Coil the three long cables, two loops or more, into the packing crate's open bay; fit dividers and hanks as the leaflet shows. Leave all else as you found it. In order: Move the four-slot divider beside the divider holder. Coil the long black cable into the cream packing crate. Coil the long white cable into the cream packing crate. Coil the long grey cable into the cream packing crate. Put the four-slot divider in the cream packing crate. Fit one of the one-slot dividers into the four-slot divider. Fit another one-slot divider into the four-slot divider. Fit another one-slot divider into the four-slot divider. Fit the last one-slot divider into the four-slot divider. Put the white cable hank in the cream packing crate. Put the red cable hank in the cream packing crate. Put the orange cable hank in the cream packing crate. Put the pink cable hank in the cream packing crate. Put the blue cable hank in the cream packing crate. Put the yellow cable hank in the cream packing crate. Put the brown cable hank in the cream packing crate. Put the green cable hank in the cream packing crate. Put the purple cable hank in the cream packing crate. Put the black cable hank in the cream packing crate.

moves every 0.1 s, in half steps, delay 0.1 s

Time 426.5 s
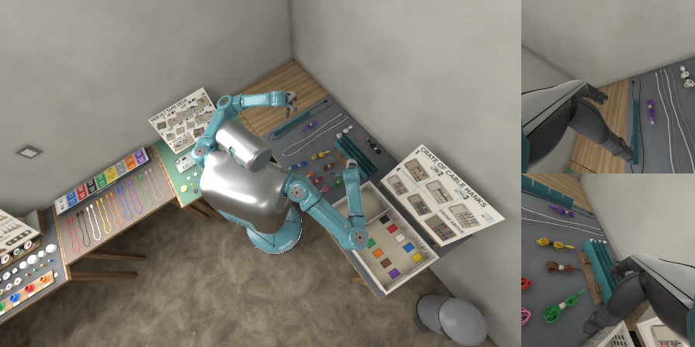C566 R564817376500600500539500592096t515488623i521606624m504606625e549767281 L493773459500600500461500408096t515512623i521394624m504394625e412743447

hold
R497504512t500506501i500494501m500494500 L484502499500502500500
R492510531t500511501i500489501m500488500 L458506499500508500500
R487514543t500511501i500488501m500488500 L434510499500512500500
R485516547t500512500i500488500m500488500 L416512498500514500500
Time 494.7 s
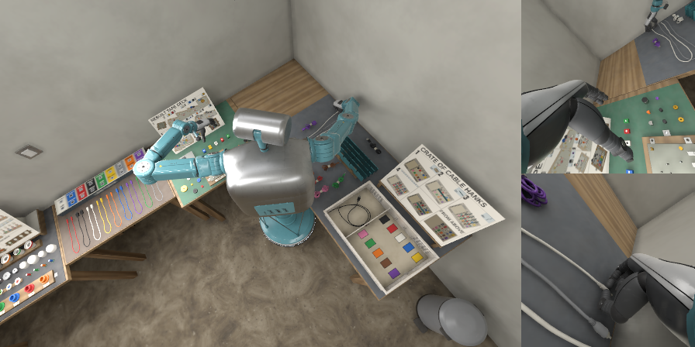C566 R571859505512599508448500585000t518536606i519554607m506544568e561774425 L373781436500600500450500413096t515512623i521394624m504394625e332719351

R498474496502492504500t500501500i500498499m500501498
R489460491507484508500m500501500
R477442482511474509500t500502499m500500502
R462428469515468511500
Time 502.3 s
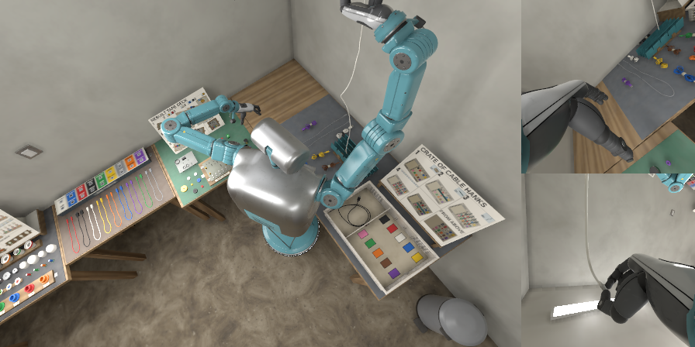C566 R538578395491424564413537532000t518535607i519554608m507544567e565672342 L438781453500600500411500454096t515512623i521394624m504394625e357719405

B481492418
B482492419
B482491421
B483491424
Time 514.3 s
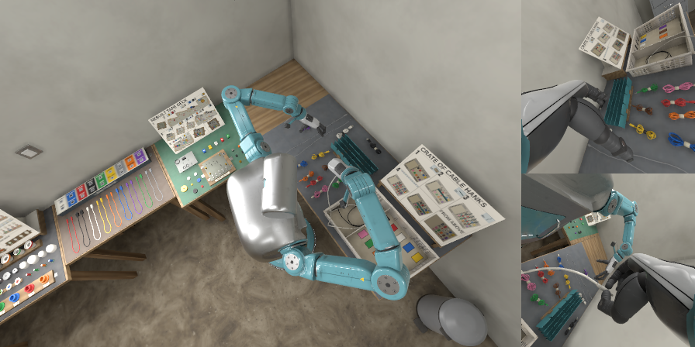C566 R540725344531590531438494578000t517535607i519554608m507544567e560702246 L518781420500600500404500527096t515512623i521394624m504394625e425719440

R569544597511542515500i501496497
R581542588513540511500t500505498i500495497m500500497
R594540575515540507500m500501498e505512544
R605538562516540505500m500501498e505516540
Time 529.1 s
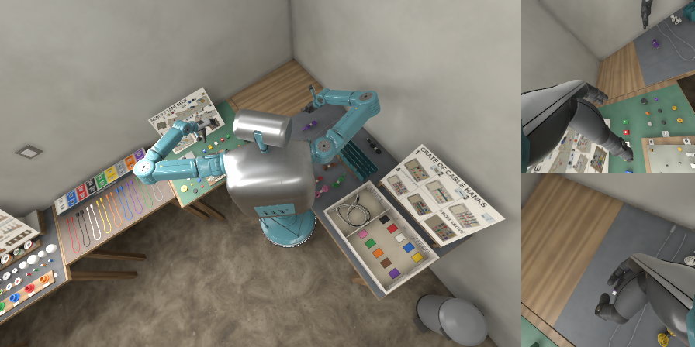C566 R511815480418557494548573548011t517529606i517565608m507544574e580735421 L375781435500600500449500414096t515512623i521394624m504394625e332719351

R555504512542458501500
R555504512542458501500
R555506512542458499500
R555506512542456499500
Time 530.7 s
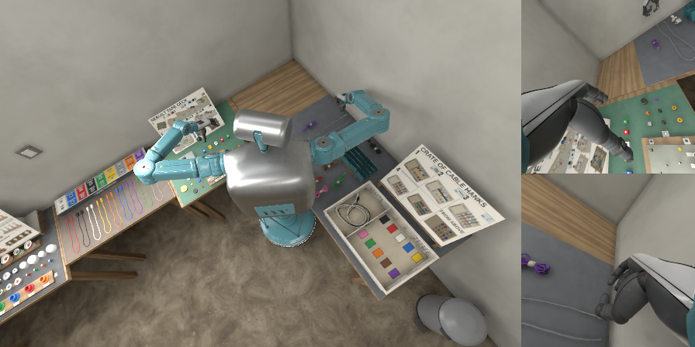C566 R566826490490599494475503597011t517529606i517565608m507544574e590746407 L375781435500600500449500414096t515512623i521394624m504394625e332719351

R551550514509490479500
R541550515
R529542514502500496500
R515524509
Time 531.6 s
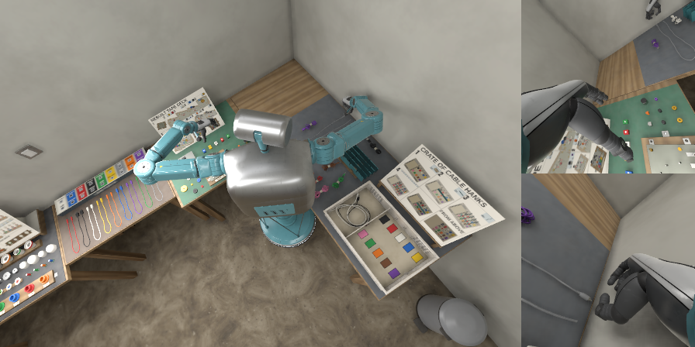C566 R582840495513599505464500593011t517529606i517565608m507544574e586754410 L375781435500600500449500414096t515512623i521394624m504394625e332719351

R498524500
R498544500
R498558500
R500560502
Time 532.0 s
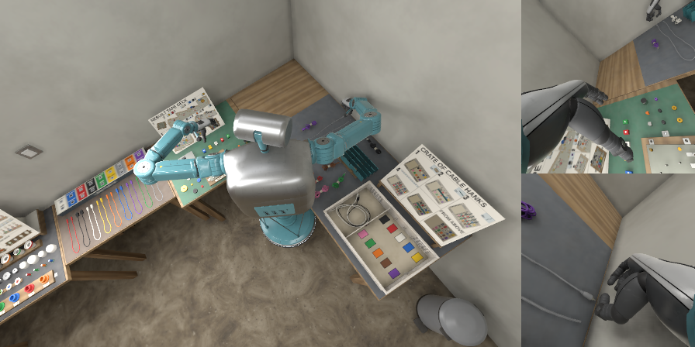C566 R581845495513599505464500593011t517529606i517565608m507544574e584757411 L375781435500600500449500414096t515512623i521394624m504394625e332719351

R500554500
R500546500
R500534500502498500500
R500522500
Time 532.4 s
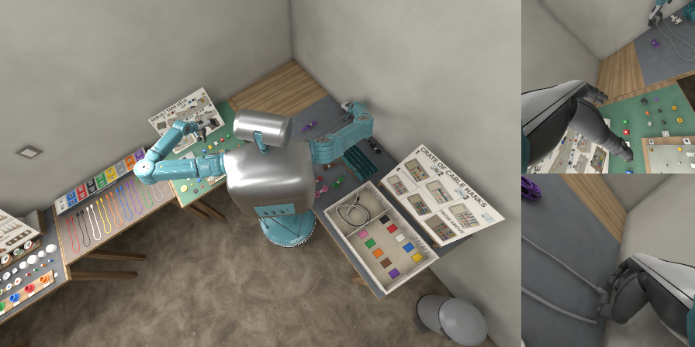C566 R581855495513599504464500593011t517529606i517565608m507544574e578767413 L375781435500600500449500414096t515512623i521394624m504394625e332719351

R502510500500500500500
hold
hold
Rt500503500i500497500
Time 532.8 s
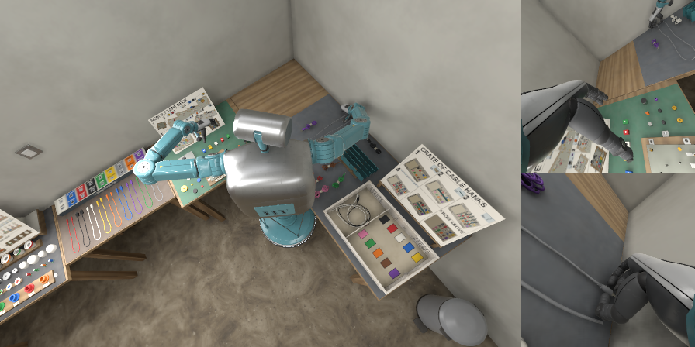C566 R581859495513599505464500593011t517529606i517565608m507544574e576770414 L375781435500600500449500414096t515512623i521394624m504394625e332719351

Rt501505500i501495500
hold
R500502500i500495500
Rt500502500i500496501
Ri501496501
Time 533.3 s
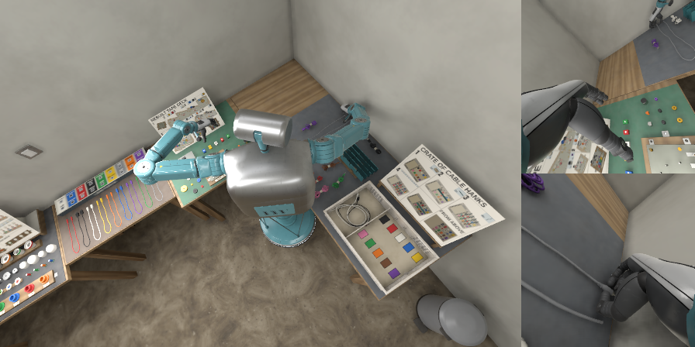C566 R581859495513599505464500593004t518533606i518560607m507544574e575770414 L375781435500600500449500414096t515512623i521394624m504394625e332719351

Rt500502500i501495500
Rt500499499i500499499
Rt500502498i500498498m500500498
Rt500504497i500497497m500500497
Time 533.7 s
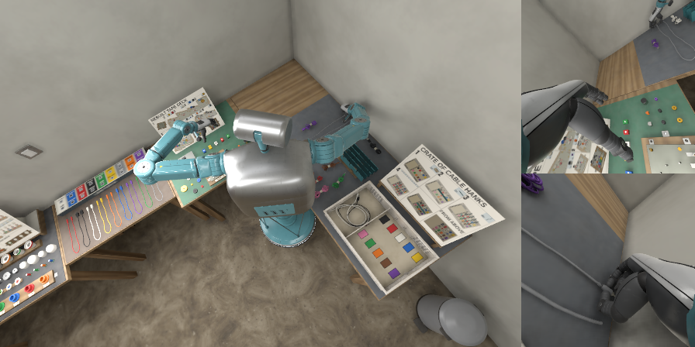C566 R581859495513599505464500593002t518534607i519557608m507544574e575770414 L375781435500600500449500414096t515512623i521394624m504394625e332719351

Rm500500497
Ri501496499m500500497
R500500500m500500497
Rm500500497
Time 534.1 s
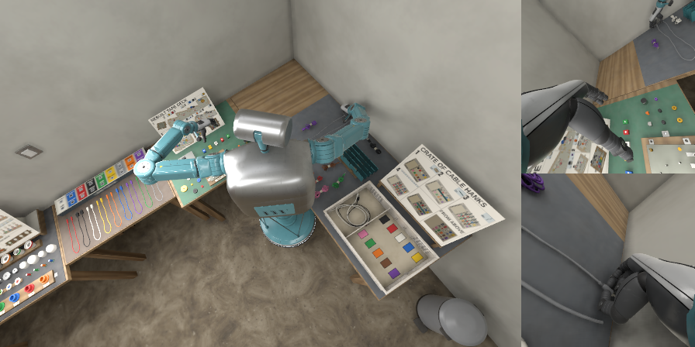C566 R581859495513599505464500593001t518535605i519557607m507544571e575770414 L375781435500600500449500414096t515512623i521394624m504394625e332719351

Rt501504499i501495498m500500497
R500496500500498500500
R496474494504490504500m500500497
R487448491507482508500
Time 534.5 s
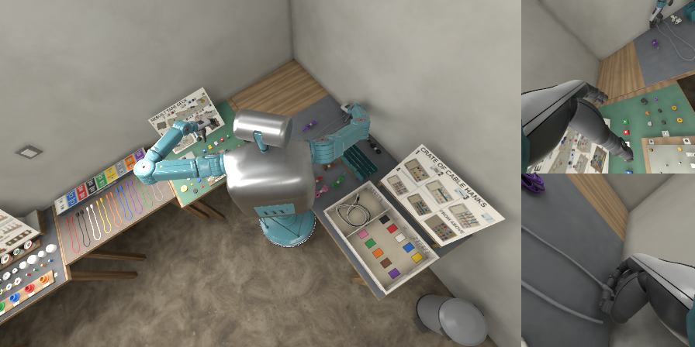C566 R581859495513599505463500593000t518535606i519556608m507544567e576770414 L375781435500600500449500414096t515512623i521394624m504394625e332719351

R470432480509474511500m500500497
R452424471511466513500
R429428457513460515500
R408432449515454517500m500501499
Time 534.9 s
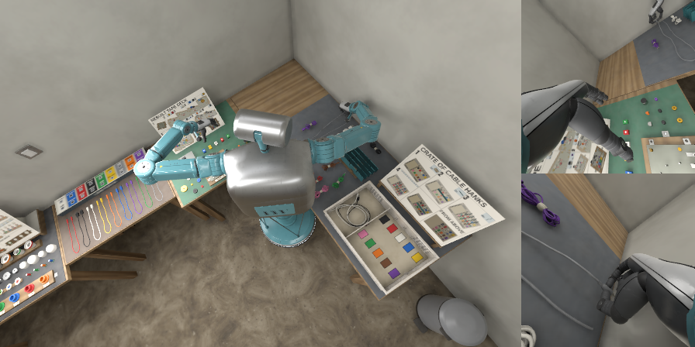C566 R575846491504599513447491585000t518535606i519556608m507544564e586763405 L375781435500600500449500414096t515512623i521394624m504394625e332719351

R398438443515452517500e529478456
R398438445515452517500e522480466
R396438445515452519500e516484471
R396440445513452519500
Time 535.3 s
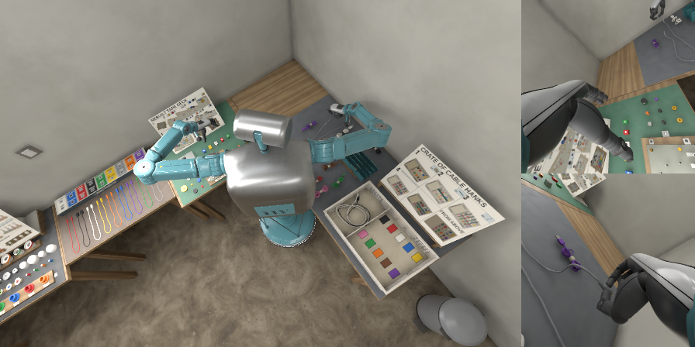C566 R554832480488597522424476561001t518535606i519556608m507545563e593758395 L375781435500600500449500414096t515512623i521394624m504394625e332719351

R398440445513452519500
R398440445515452519500
R398440445515452519500
R398438447513452519500
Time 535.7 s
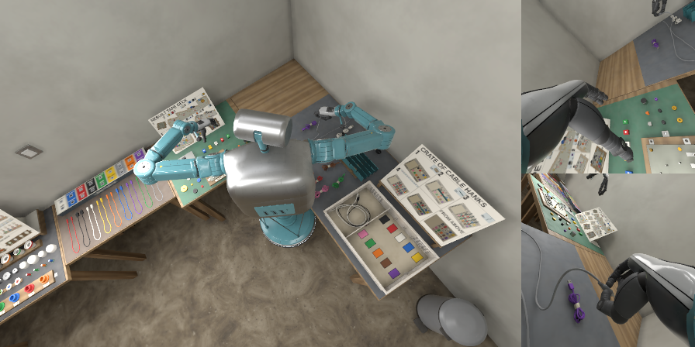C566 R532819468467591525413461529001t518535606i519556608m507545563e594757392 L375781435500600500449500414096t515512623i521394624m504394625e332719351

R400432451513452519500
R404424455515454517500e488508527
R411416460523458514500e490502527
R415408464531462514500e490502525
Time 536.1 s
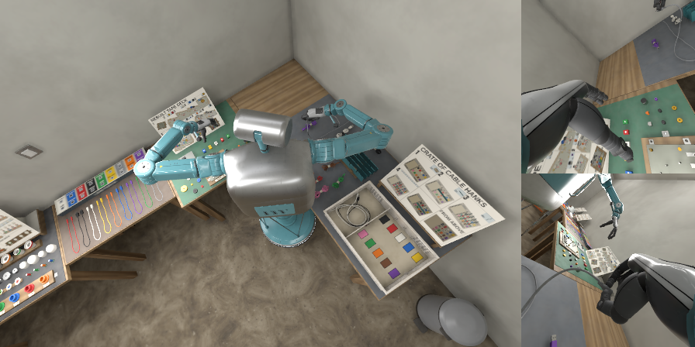C566 R510804457448583520414449493001t518535606i519556608m507545563e593759395 L375781435500600500449500414096t515512623i521394624m504394625e332719351

R421402468539466513500e488500525
R428396473543468513500e486500529
R434392479543470513500e483502535
R437388483543470513500e475498548
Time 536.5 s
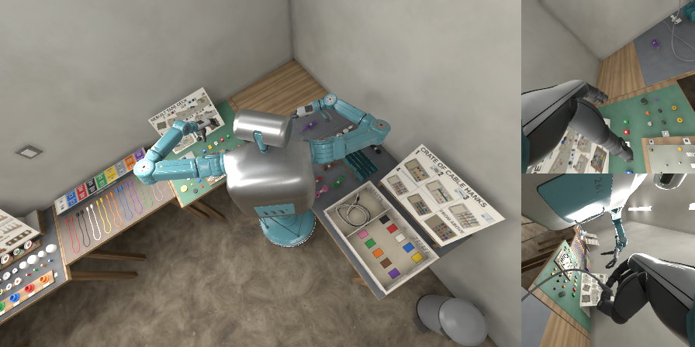C566 R493782450435572526426448458001t518535606i519556608m507545563e590758400 L375781435500600500449500414096t515512623i521394624m504394625e332719351

R439386484543468513500e468496556
R443386484543468513500e461494563
R449384490543470513500e455486567
R453380493543474513500e453478568
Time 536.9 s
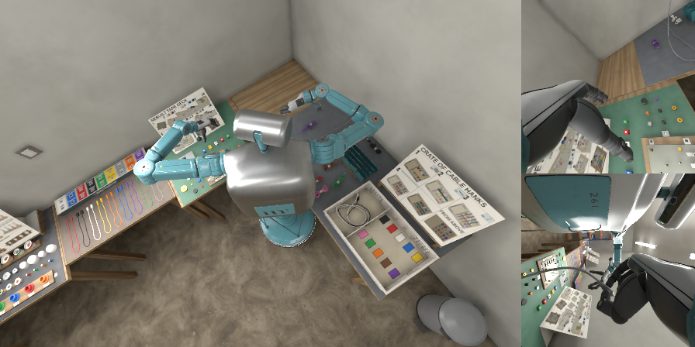C566 R479758447423556530443461427001t518535606i519556608m507545563e584757412 L375781435500600500449500414096t515512623i521394624m504394625e332719351

R462376499547484513500e460464557
R468376500549494510500e467452547
R476374506549500510500e471444540
R483374509549502512500e469442536
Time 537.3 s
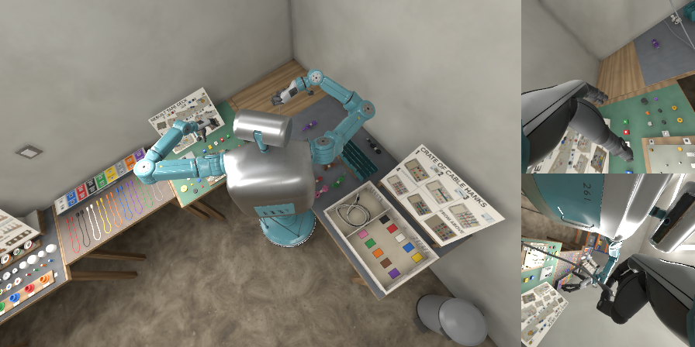C566 R471731446415538536456486412001t518535606i519556608m507545563e575749425 L375781435500600500449500414096t515512623i521394624m504394625e332719351

R487374513551502512500e468440532
R489374515551500512500e468440528
R493372515551500512500e466436525
R497372514549502512500e465432519
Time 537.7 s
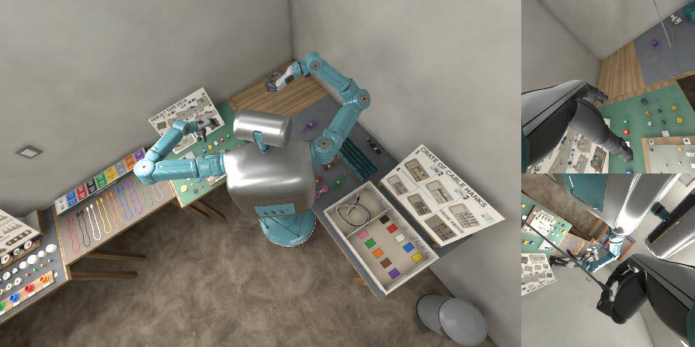C566 R467703449413515547455515412001t518535606i519556608m507545563e568736432 L375781435500600500449500414096t515512623i521394624m504394625e332720351

R501372514543508513500e469434512
R505374512535512513500e476432504 Le500500500
R509372509533516516500e478430498
R515372509531518516500e483434491
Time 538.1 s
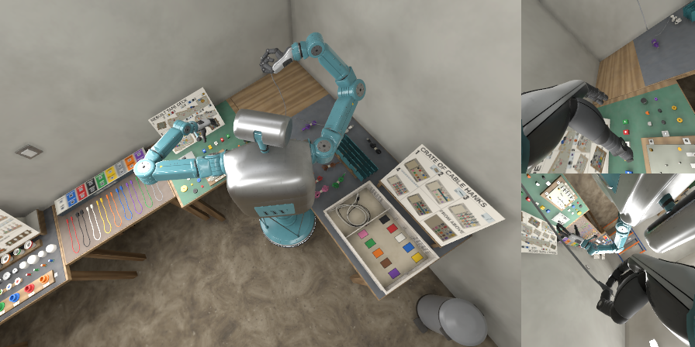C566 R467675452415492551450537422001t518535606i519556608m507545563e561722435 L375781435500600500449500414096t515512623i521394624m504394625e332720351

R517374509531516516500e479434489
R519374511531516516500e475436488
R521374507531516518500e477436484
R522374500531516518500t500504499i500494497e478436478
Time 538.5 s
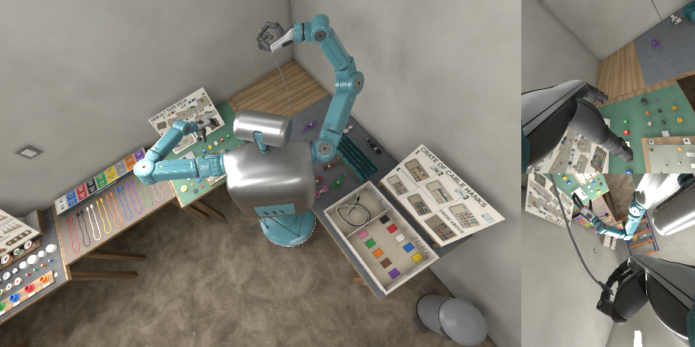C566 R470650454422473556438546436001t518535606i519556608m507545563e556707433 L375781435500600500449500414096t515512623i521394624m504394625e332719351

R525374490529516518500
R529376482525516518500
R534378473523516518500
R536382467522516520500
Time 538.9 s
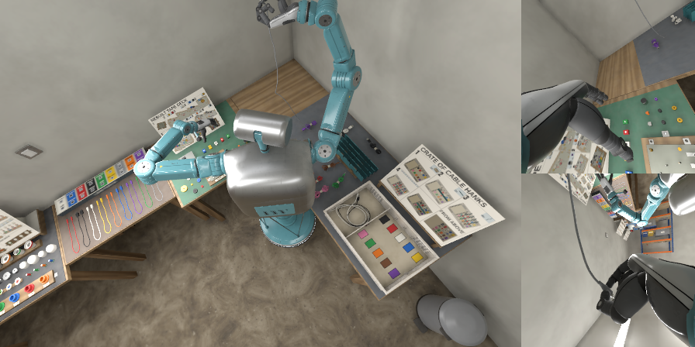C566 R477619453434449556425550457001t518534606i519556608m507545563e550693427 L375781435500600500449500414096t515512623i521394624m504394625e332719351

R539384461520514521500e487442453
R539388457518514521500e484442447
R537398457517512519500e480446447
R531414464515510517500
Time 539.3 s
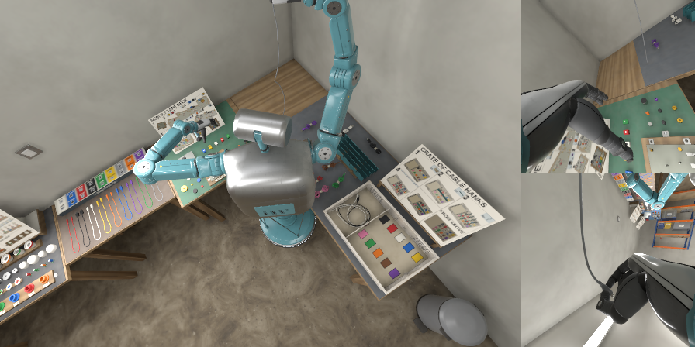C566 R485593445448433553414544472001t518534606i519556608m507545563e546680417 L375781435500600500449500414096t515512623i521394624m504394625e332719351

R522436474511508513500
R515460485507506508500
R508480493
hold
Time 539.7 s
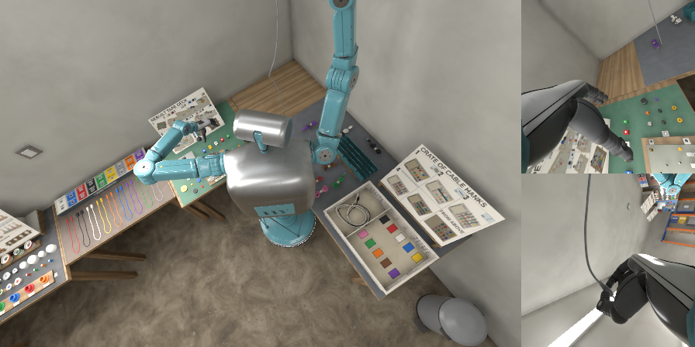C566 R491579439457425550410538480001t518534606i519556608m507545563e542672408 L375781435500600500449500414096t515512623i521394624m504394625e332719351

R500500500500500502500
hold
hold
hold
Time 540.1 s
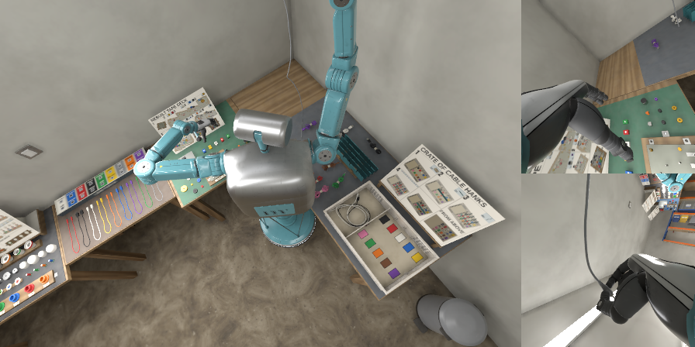C566 R491578439458424550409537481001t518534606i519556608m507545563e541672408 L375781435500600500449500414096t515512623i521394624m504394625e332719351

hold
B499500497
B498499491
B497498483
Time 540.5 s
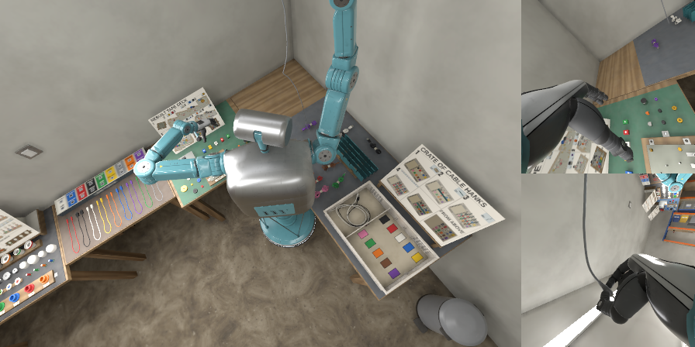C566 R491578439458424550409537481001t518534606i519556608m507545563e542672408 L375781435500600500449500414096t515512623i521394624m504394625e332719351

B495497475
B493496467
B491495460
B490495454
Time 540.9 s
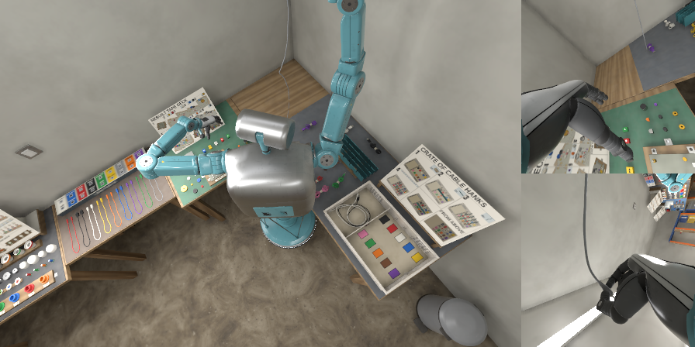C566 R499578435462424553408537488001t518534606i519556608m507545563e547672400 L382781440500600500443500418096t515512623i521394624m504394625e334719359

B489494447
B487494441
B486493436
B485493432
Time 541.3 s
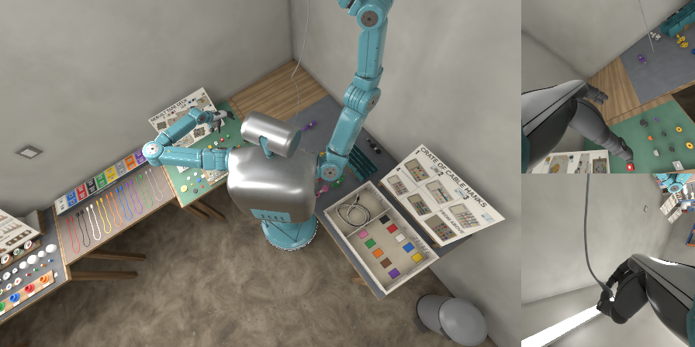C566 R514578424471424558407537502001t518534606i519556608m507545563e556672382 L400781447500600500430500428096t515512623i521394624m504394625e339719375

R500498498 B485492428
B484492425
B483492422
B482492420
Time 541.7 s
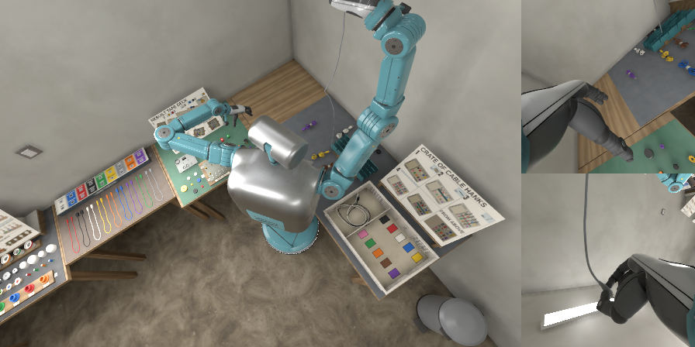C566 R532578405485424563410537523001t518534606i519556608m507545563e563672355 L426781453500600500416500445096t515512623i521394624m504394625e350719396

B482491418
B482491418
B483492419
B483492420
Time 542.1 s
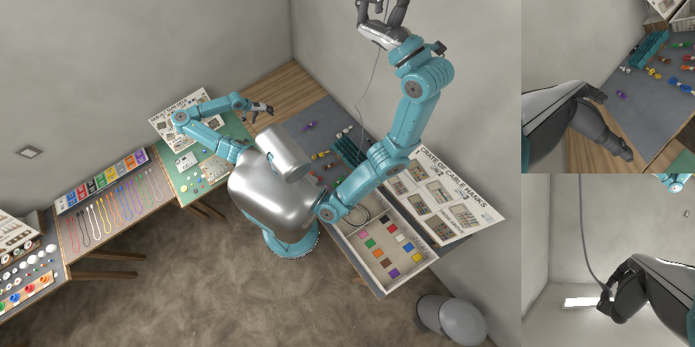C566 R546578378501424565418537544001t518534606i519556608m507545563e564672322 L455781451500600500405500468096t515512623i521394624m504394625e368719415

B483492421
B483492424
B484492428
B486492432
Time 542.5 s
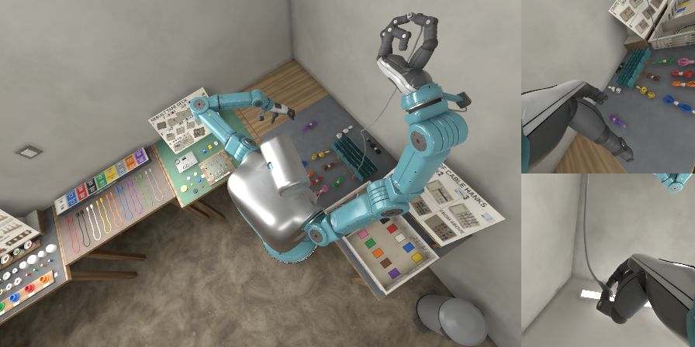C566 R553578354515424563430537561001t518534606i519556608m507545563e557672292 L480781445500600500401500489096t515512623i521394624m504394625e390719430

B487493436
B487494441
B488494447
B490495453
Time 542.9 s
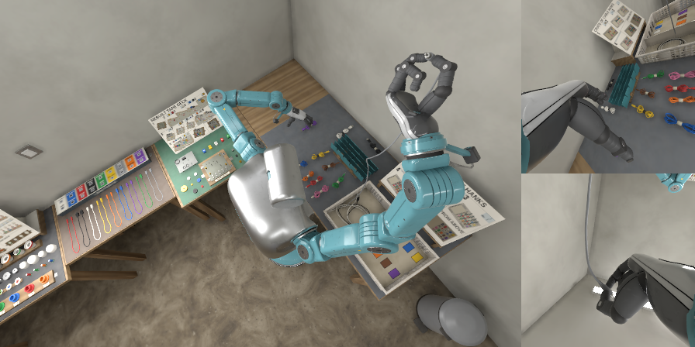C566 R555578330527424559444537574001t518534606i519556608m507545563e547672269 L502781434500600500400500509096t515512623i521394624m504394625e410719437

B492496460
B493496467
B495497475
B496498482
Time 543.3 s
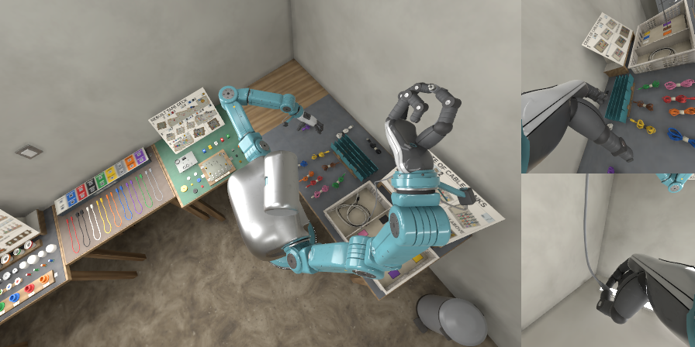C566 R553578313536424554455537581001t518534606i519556608m507545563e538672256 L516781423500600500403500524096t515512623i521394624m504394625e423719440

B498499490
hold
hold
hold
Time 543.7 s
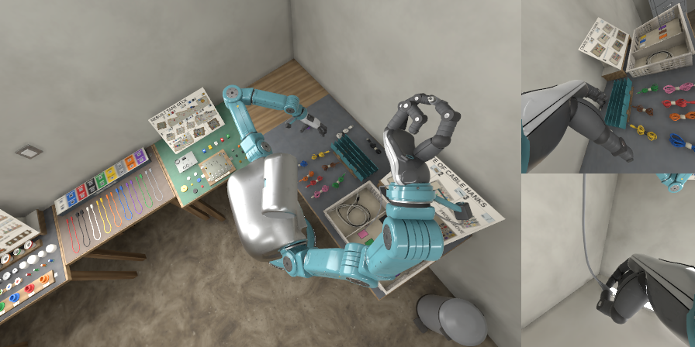C566 R552578309538424553458537583001t518534606i519556608m507545563e535672252 L519781420500600500404500527096t515512623i521394624m504394625e427719440

hold
hold
hold
hold
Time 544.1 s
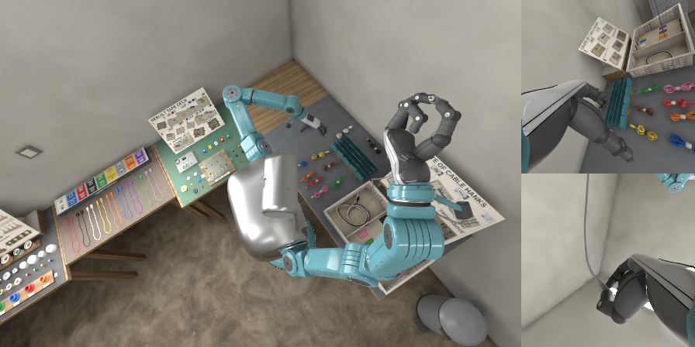C566 R552578309538424553458537583001t518534606i519556608m507545563e535672253 L519781420500600500404500527096t515512623i521394624m504394625e427719440

hold
hold
hold
hold
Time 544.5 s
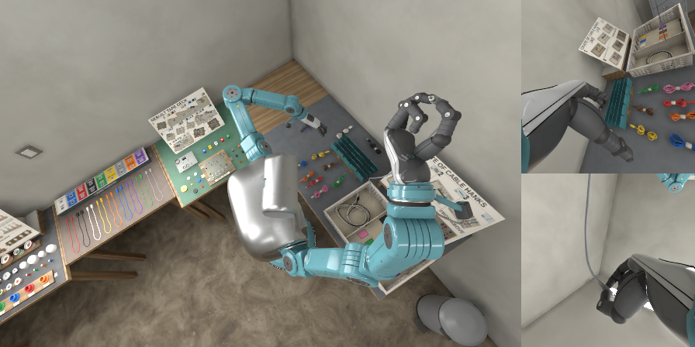C566 R552578309538424553458537583001t518534606i519556608m507545563e535672253 L519781421500600500404500527096t515512623i521394624m504394625e427719440

hold
hold
R498520504490502495500
R497542508477504492500
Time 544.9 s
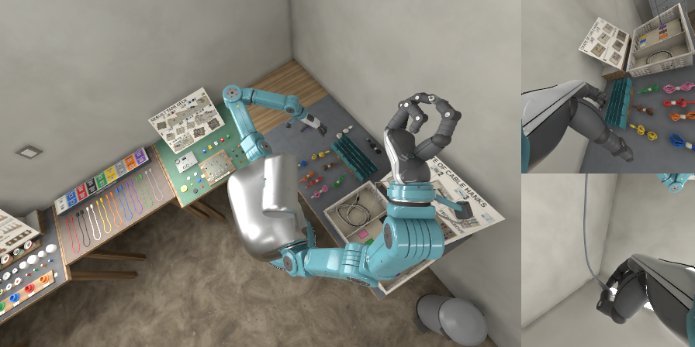C566 R552578309538424553458537583001t518534606i519556608m507545563e535672252 L519781421500600500404500527096t515512623i521394624m504394625e427719440

R497550510471506490500
R491550515471506488500
R464544529475506490500
R437540545477506494500
